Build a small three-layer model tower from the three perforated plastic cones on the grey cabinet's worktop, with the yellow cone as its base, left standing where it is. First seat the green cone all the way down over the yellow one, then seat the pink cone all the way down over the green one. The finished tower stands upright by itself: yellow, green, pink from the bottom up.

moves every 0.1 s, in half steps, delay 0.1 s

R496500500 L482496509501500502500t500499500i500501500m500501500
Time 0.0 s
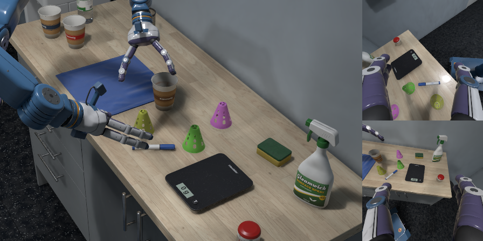C538 R477716518566558547565487425126t500425646i512574647m488574647e366638511 L485740610513563423404526506126t500575645i512426647m488426647e398682681

L483496515500500504500t500488500i500512500m500512500
L491506512504504500500
L500520512511508495500t500489500i500511500m500511500
L512530512518512491500t500493499i500511499m500511499
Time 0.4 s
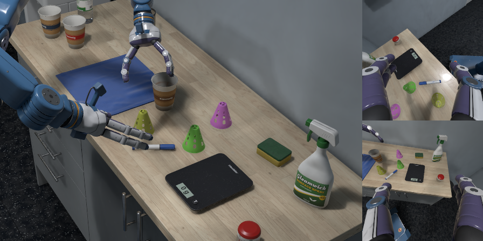C538 R477716518566558547565487425126t500425646i512574647m488574647e367638511 L486741611511565425404525508110t500564646i512437647m488437647e400680679

L518534510523518488500t500494500i500511500m500511500
L518534510525520487500t500494500i500511500m500511500
L517532508525520487500t500494500i500512500m500512500
L515528510525518487500t500493500i500511500m500511500
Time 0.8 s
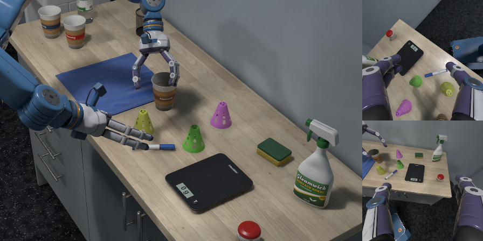C538 R477716518566558547565487425126t500425646i512574647m488574647e367638511 L492750612507576436409531527090t500557646i512449647m488449647e409671667

L514528512527518486500t500492500i500505500m500505500
L515526510527518486500t500491500i500504500m500504500
L516526507525520487500t500491500
L517526508525520487500t500499500i500505500m500505500
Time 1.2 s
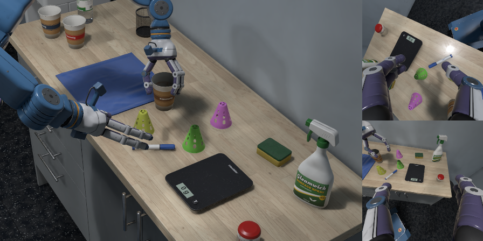C538 R477716518566558547565487425126t500425646i512574647m488574647e367638511 L497757613506586450418533546073t500547646i512457647m488457647e417667656

L515528510527518486500t500487499i500514499m500514499
L514526508527518486500t500498500i500502500m500502500
L514524508525520487500t500485498i500507499m500507499
L514524508525520487500t500503500i500493500m500493500
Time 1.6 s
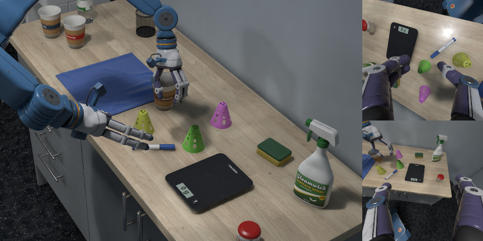C538 R477716518566558547565487425126t500425646i512574647m488574647e367638511 L502763614509594466430530565057t500539646i512465646m488465646e423665646

L516528507527520486500
L514528508527518486500
L515528510526518484500
L517528508524518485500
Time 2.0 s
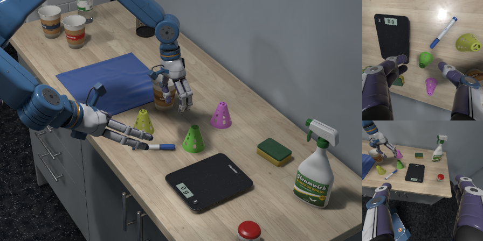C538 R477716518566558547565487425126t500425646i512574647m488574647e367638511 L507770615514598483444522580064t500541645i512460646m488460646e427665637

L517530508525520487500
L518534510527520486500
L520538509527520486500
L520538509525518487500
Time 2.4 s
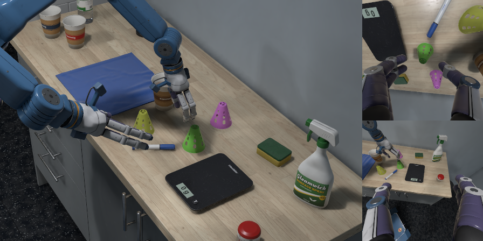C538 R477716518566558547565487425126t500425646i512574647m488574647e367638511 L513778617523597499459511591065t500542645i512459646m488459646e432667630

L515532510522514489500
L510522508514510492500
L501510506507504496500
L496502505
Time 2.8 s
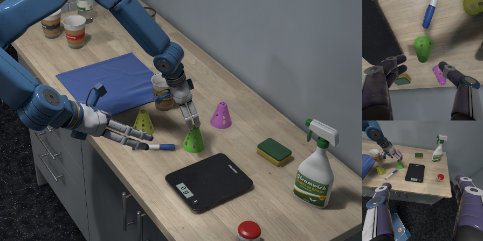C538 R477716518566558547565487425126t500425646i512574647m488574647e367638511 L517784618529595508469501595065t500542645i512459646m488459646e436672624

L493498504502500499500
hold
hold
L492498507
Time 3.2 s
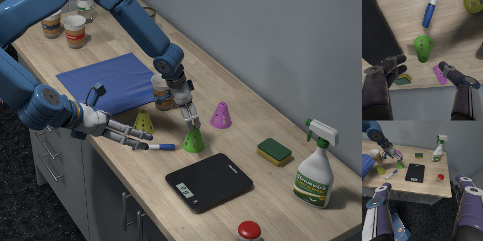C538 R477716518566558547565487425126t500425646i512574647m488574647e367638511 L518785618529595509470501595065t500542645i512459646m488459646e437672623

L495500508t500499500
L501512509t500490499i500507500m500507500
L506528510502498499500t500495500i500505500m500505500
L511546510t500487498i500511499m500511499
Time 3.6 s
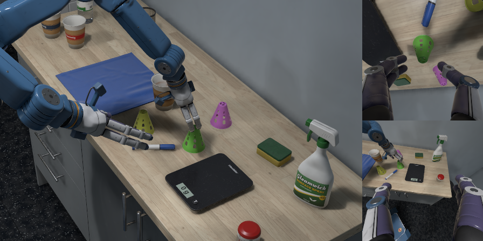C538 R477716518566558547565487425126t500425646i512574647m488574647e367638511 L519787618529595509469501595058t500537645i512462646m488462646e437673623

L511556510t500501500i500501500m500501500
L505556509
L499546505
L493528504
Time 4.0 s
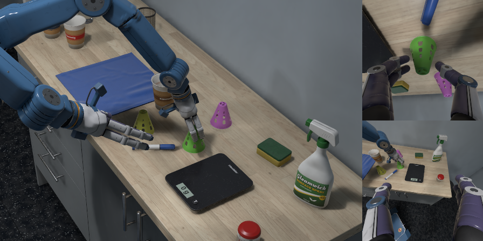C538 R477716518566558547565488425126t500425646i512574647m488574647e367638511 L522799619529595509469500595053t500535645i512465646m488466646e443683621

L491514505
hold
hold
hold
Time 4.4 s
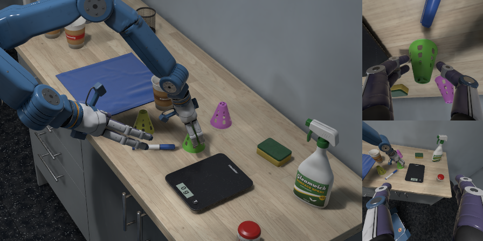C538 R477716518566558547565487425126t500425646i512574647m488574647e367638511 L522802619530595509469501595055t500536645i512465646m488465646e444686620

hold
hold
R495498503 L490496506
hold
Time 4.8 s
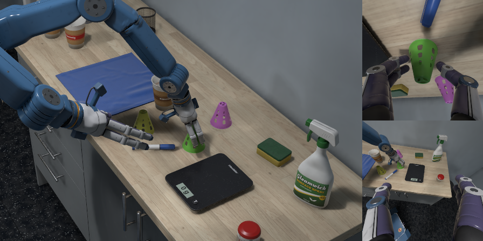C538 R477716518566558547565487425126t500425646i512574647m488574647e367638511 L522802619530595509469501595055t500536645i512465646m488465646e444686620

L491496505
hold
hold
Lt500496500i500505500m500505500
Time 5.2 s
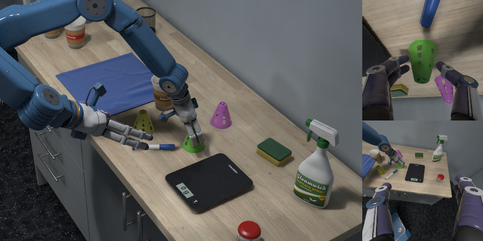C538 R477716518566558547565487425126t500425646i512574647m488574647e367638511 L522802619530595509469501595055t500536645i512465646m488465646e444686621

hold
Lt500496500
Lt500496500i500505500m500505500
Lt500496500i500505500m500505500
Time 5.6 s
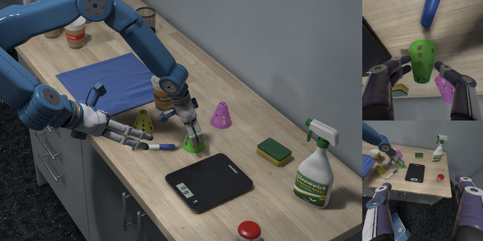C538 R477716518566558547565487425126t500425646i512574647m488574647e367638511 L522802619530595509469501595047t500533645i512469646m488469646e444686621

Lt500496500
Lt500501500i500499500m500505500
Lt500499500i500501500m500501500
Lt500495499i500504499m500503499
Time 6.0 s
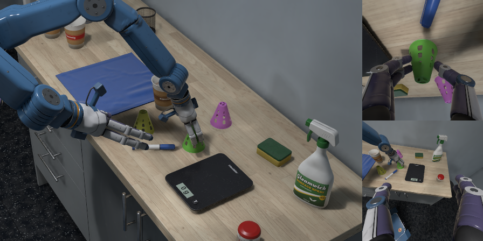C538 R477716518566558547565487425126t500425646i512574647m488574647e367638511 L522802619530595509469501595043t500532645i512470647m488473647e444686621

Lt500490498i500507499m500504499
L493494504m500505499
L491482505t500491498i500507499m500506499
L490466506i500508498
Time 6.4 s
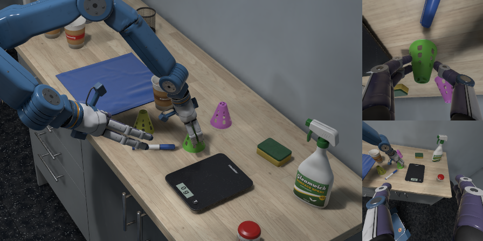C538 R477716518566558547565487425126t500425646i512574647m488574647e367638511 L522802619530595509469501595041t500530645i512471647m488473646e444686620

L483442510503498501500m500507498
L472424515t500491498
L454422521
L438428528
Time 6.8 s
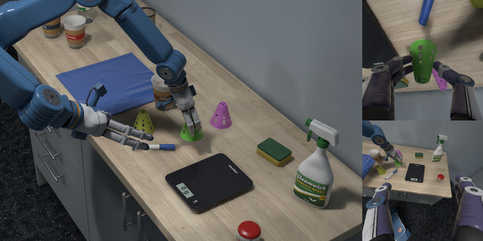C538 R477716518566558547565488425126t500425646i512574647m488574647e367638511 L518789621529595509469500595039t500530645i512472646m488474646e440677623

L426444536
L420458542
L417472544
L417482541
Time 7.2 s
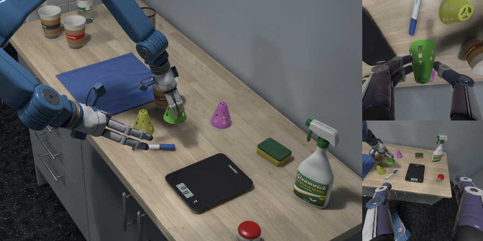C538 R477716518566558548565488425126t500425646i512574647m488574647e367638511 L504778627530595509469501595039t500529645i512472646m488475646e427665637

L414490540502496503500
L413498541
L414508543
L422514541
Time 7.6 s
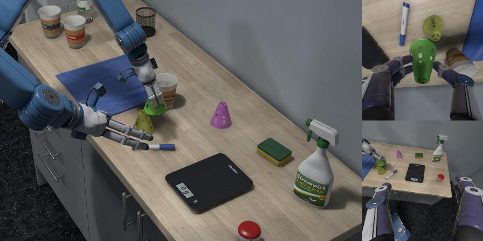C538 R477716518566558548565488425126t500425646i512574647m488574647e367638511 L488776633530595509468501595039t500529645i512472646m488475646e414665657

L441514534
L461512524
L474508516
hold
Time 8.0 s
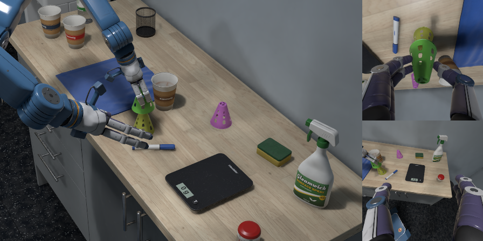C538 R477716519566558547565487425126t500425646i512574647m488574647e367638511 L480779637530595510468500595039t500529645i512472646m488475646e405678675

hold
L484498512501498502500
hold
hold
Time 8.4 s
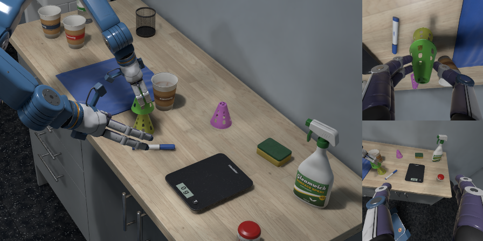C538 R477716518566558547565488425126t500425646i512574647m488574647e367638511 L480779637529595511467499595039t500529645i512472646m488475646e405678675

hold
L485500509
L487512510
L488526512
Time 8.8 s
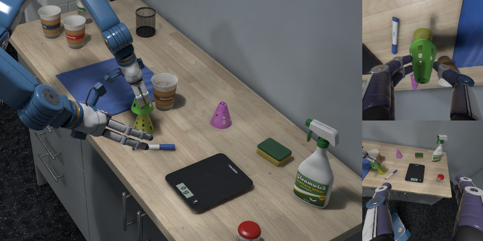C538 R477716518566558547565487425126t500425646i512574647m488574647e367638511 L480780637529595511467499595039t500529645i512472646m488475646e405678675

L490544511498500501500
L489556509
L487560510
L486560508
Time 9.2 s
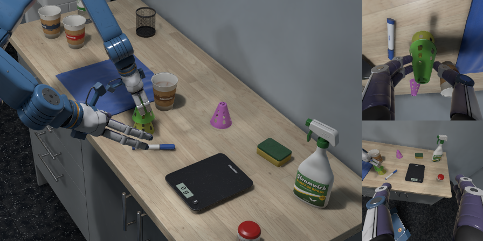C538 R477716518566558547565487425126t500425646i512574647m488574647e367638511 L480790638529595510467500595039t500529645i512472646m488475646e411679671

L488550507
L487536506
L488522507
L488512507
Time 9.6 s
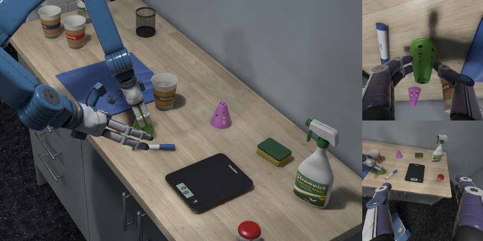C538 R477716518566558547565487425126t500425646i512574647m488574647e367638511 L480800637529595510468500595039t500529645i512472646m488475646e419681666

L489508509
Li500506499m500505499
hold
hold
Lt500493499i500505500m500504500
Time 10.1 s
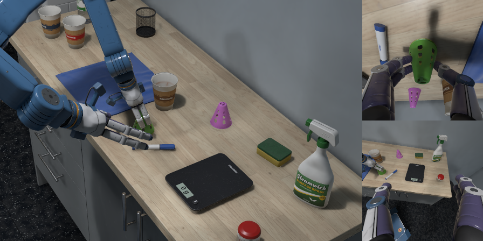C538 R477716518566558547565487425126t500425646i512574647m488574647e367638511 L480801637529595510468500595040t500530645i512472646m488474646e421681665

L489500509t500498500i500502500m500501500
L489498509t500501500i500499500m500499500
L489494509t500503500i500497500m500497500
L489484509t500505500i500495500m500495500
L492470510t500512500i500488500m500486500
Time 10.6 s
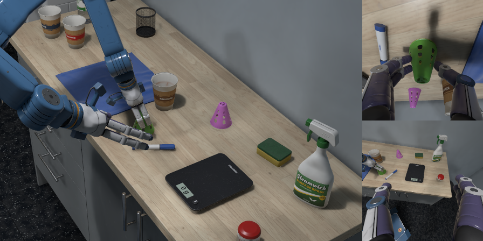C538 R477716518566558547565487425126t500425646i512574647m488574647e367638511 L480801637529595510468500595044t500532645i512470647m488472646e420681665

L500444512t500509500i500490500m500488500
L514426515502498499500
L534426517
L554436519502496499500
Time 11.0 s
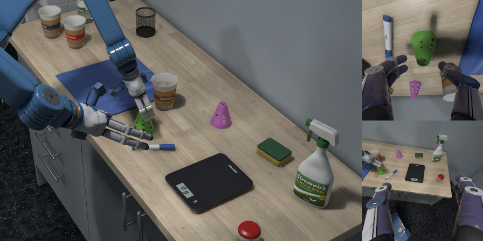C538 R477716518566558547565487425126t500425646i512574647m488574647e367638511 L483791638530595510467500594064t500541645i512460647m488460646e414678668

L570450519
L574464518502498499500
L577474519501496497500
L579480522500496496500
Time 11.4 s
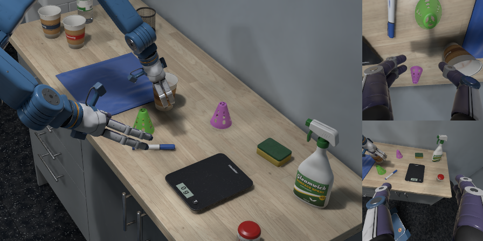C538 R477716518566558547565487425126t500425646i512574647m488574647e367638511 L500779641530595512465500594066t500542645i512459647m488459646e419670657

L577488523501496495500
L579496522
L578506521502496496500
L580512520
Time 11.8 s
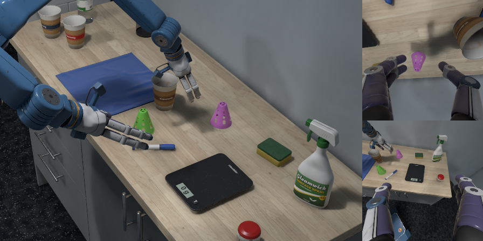C538 R477716518566558547565487425126t500425646i512574647m488574647e367638511 L519777645532594513463500593066t500542645i512459647m488459646e430673644

L572522519501496497500
L558530519
L532530514501498497500
L507524508
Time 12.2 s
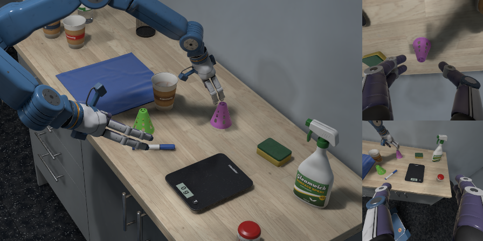C538 R477716518566558547565487425126t500425646i512574647m488574647e367638511 L538782648533593514461500592066t500542645i512459647m488459646e442688635

L490512506
L485502507
hold
L485500507501498502500
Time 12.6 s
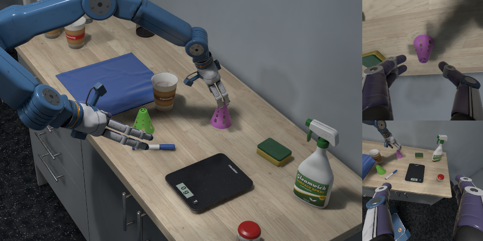C538 R477716518566558547565487425126t500425646i512574647m488574647e367638511 L541785648534593514461501592066t500542645i512459647m488459646e444692633

hold
hold
hold
hold
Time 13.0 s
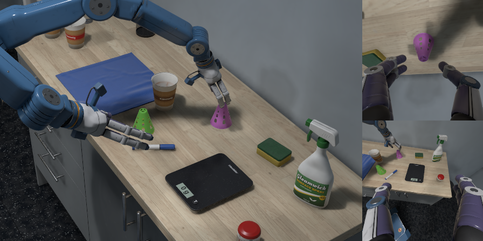C538 R477716518566558547565487425126t500425646i512574647m488574647e367638511 L541785649534593514461501592066t500542645i512459647m488459646e444693633

L479502504
L479502504
hold
hold
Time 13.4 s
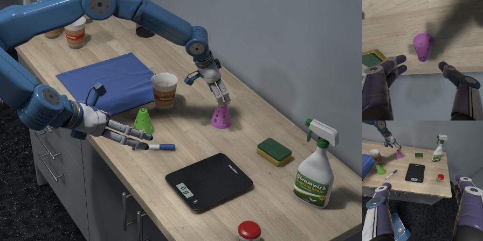C538 R477716518566558547565487425126t500425646i512574647m488574647e367638511 L541785649535593514461501592066t500542645i512459647m488459646e444692633

L487516506502500499500t500498500i500501500m500501500
L491534508503502498500t500494500i500504500m500504500
L495554510505504497500t500498500i500501500m500501500
L495566510504504495500t500495500i500504500m500504500
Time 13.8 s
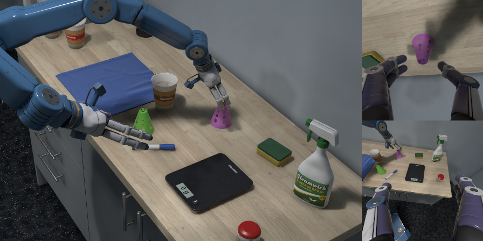C538 R477716518566558547565487425126t500425646i512574647m488574647e367638511 L542789650536592514462500593061t500539645i512461647m488461646e445695633

L490566506t500498500i500501500m500501500
L483556503501500502500t500495500i500504500m500504500
L477538500t500501500i500502500m500502500
L471524499t500501500
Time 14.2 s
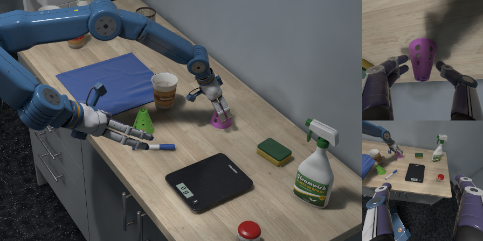C538 R477716518566558547565487425126t500425646i512574647m488574647e367638511 L545802651538591515464500593055t500535645i512463647m488463646e447707631

L469514500
hold
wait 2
Lt500495500i500505500m500505500
hold
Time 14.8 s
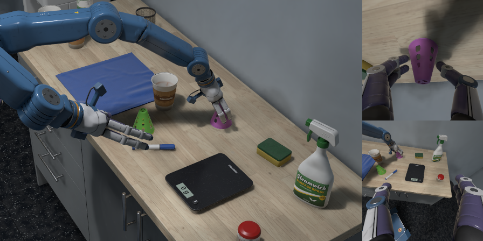C538 R477716518566558547565487425126t500425646i512574647m488574647e367638511 L545803651539591515464500593056t500537645i512464647m488464646e448709631

Lt500495500i500505500m500505500
L465514500t500495500i500505500m500505500
Lt500495500i500505500m500505500
Lt500501500i500501500m500505500
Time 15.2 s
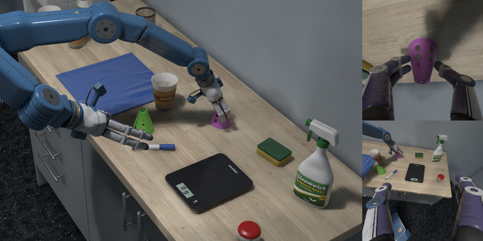C538 R477716518566558547565487425126t500425646i512574647m488574647e367638511 L545803651539591515464500593046t500531646i512469647m488469646e448709631

Lt500501500m500505500
Lt500496499i500502499m500501500
Lt500491498i500505499m500502499
Lt500488498i500507499m500504499
L466506497m500505499
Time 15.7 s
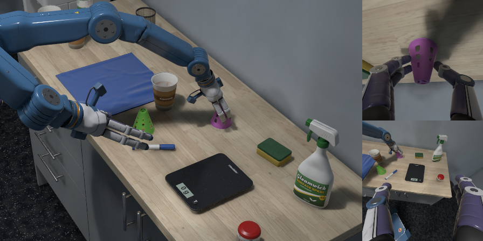C538 R477716518566558547565487425126t500425646i512574647m488574647e367638511 L545803651539591515464500593042t500530645i512469647m488472646e448709631

L467494499i500508499m500506499
L465468500502498503500i500509498
L462436499501498502500t500492498m500507498
L451424500501498502500
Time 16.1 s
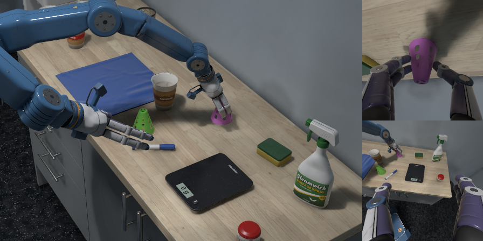C538 R477716518566558547565488425126t500425646i512574647m488574647e367638511 L545796651540590515464500593040t500528646i512470647m488473647e447704632

L431434495
L420444492501496502500
L422452496
L421464497
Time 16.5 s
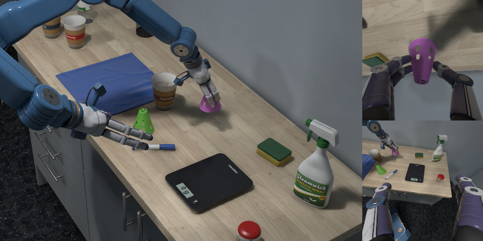C538 R477716518566558548565487425126t500425646i512574647m488574647e367638511 L533783648540590515464501593040t500528646i512470646m488473646e439684638

L420472495502496503500
L416478493
L411484493
L407486493501496502500
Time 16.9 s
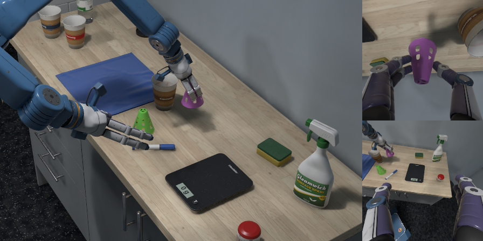C538 R477716518566558548565488425126t500425646i512574647m488574647e367638511 L517777645539591516463500593040t500528646i512470646m488473646e429672646

L404490493
L399494491
L395500493502496503500
L396506495
